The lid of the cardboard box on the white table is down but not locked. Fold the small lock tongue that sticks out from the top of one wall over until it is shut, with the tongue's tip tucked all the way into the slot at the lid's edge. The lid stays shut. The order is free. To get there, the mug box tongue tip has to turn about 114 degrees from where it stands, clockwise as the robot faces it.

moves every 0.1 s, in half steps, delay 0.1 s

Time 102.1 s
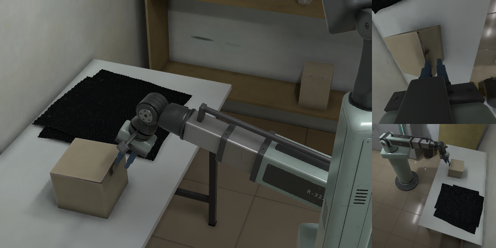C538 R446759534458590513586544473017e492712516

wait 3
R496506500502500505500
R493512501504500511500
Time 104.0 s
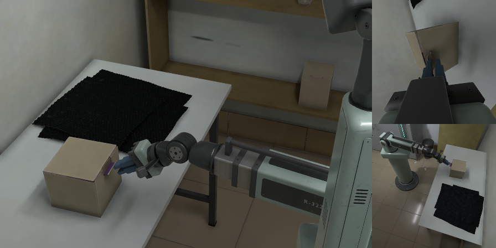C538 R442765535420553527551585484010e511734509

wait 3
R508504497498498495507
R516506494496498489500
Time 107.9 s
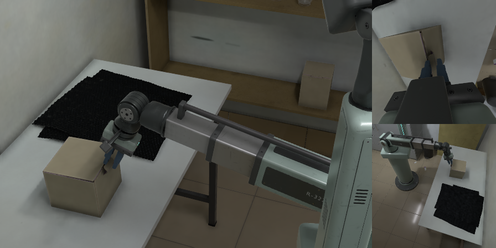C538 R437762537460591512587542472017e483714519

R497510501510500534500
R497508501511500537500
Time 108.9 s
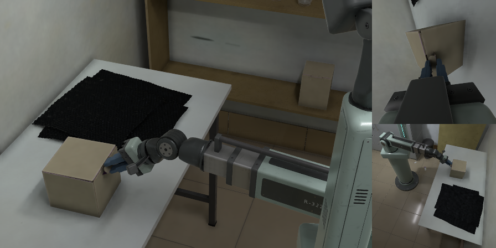C538 R436765537419553525551585484013e505734511

hold
hold
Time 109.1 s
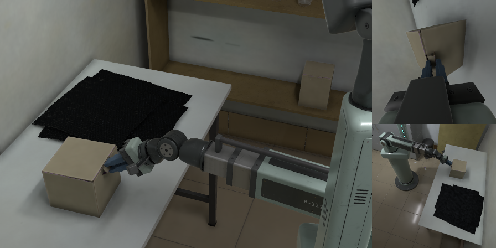C538 R436764537419553525551585484013e505734511

R500500500
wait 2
R500498500500500500497
R501496503
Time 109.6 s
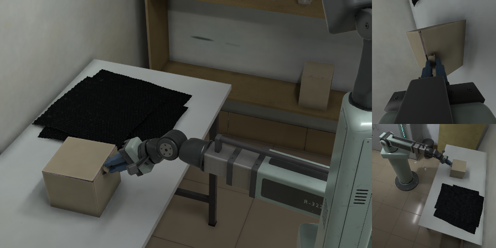C538 R436764537419553525551585484013e504734511

R499496502500500496500
R497498501499500493500
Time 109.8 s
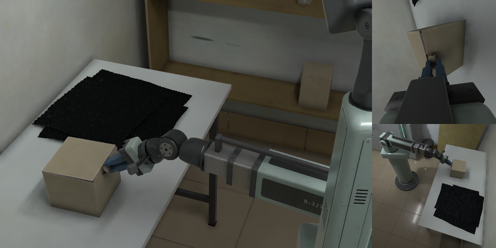C538 R436764537419553525551585484013e505734512

R497498501497500492500
R497500501497500492500
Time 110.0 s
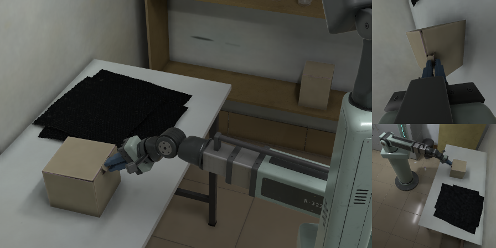C538 R435764537421555525553583483010e504733512

R497504501497500492500
R497508501499500493500
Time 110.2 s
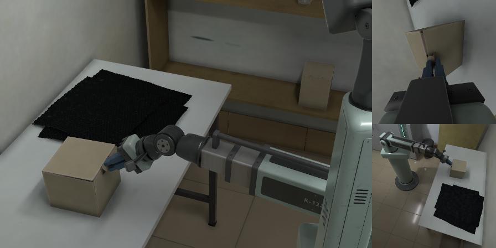C538 R435764538423558524556581482010e502731513

R499508502498500495500
R498506499500500496500
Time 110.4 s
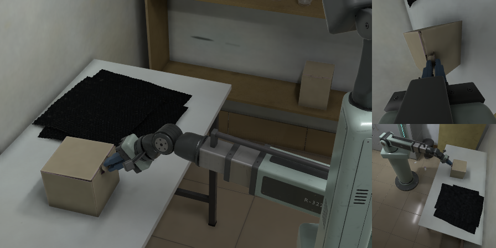C538 R435764538424560524557580482010e501731513

R500502500499500497500
R500500500499500497500
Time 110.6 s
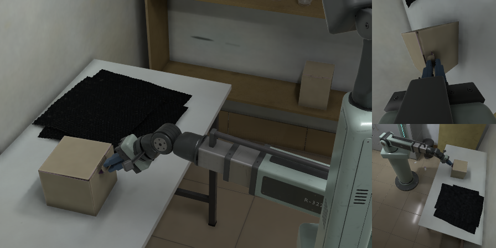C538 R435765538425562524559579482010e500731513

R500498500499500497500
R498498499499500497500
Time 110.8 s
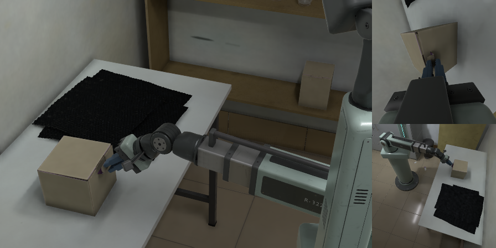C538 R435765538425562524559578481010e500730513

R497498501
R495498502499500497500
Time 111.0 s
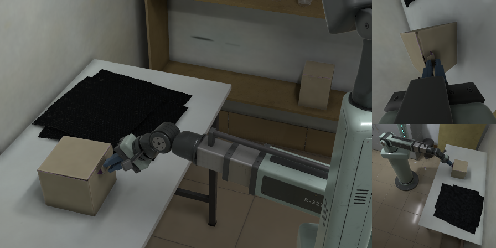C538 R435765538426563523560578481010e500730513

R495498502
R495498502499500497500
